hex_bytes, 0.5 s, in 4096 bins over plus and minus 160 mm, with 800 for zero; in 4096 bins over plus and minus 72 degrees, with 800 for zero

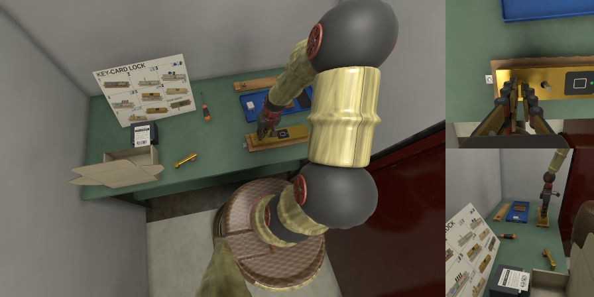R 193 856 431, -1 100 0, 98 1 20, 7. Base. Camera 943, 0 92 39, 100 0 0

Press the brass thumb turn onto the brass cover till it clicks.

7F07FC87B7FF7FC801F36800800800
